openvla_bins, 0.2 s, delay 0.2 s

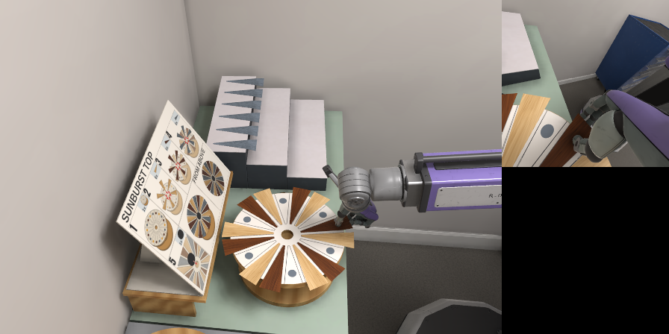R 248 142 1237, -32 65 69, 83 -16 53, 27, tips 16 27 122, 23 72 123, 7 66 123, -8 31 78, -18 32 70. Base. Camera 1109, -4 -72 -69

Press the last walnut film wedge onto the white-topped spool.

127 116 116 113 134 124 56 129 130 127 128 128 128 128 126 128 128 128 127 128 128 128 128 128 128
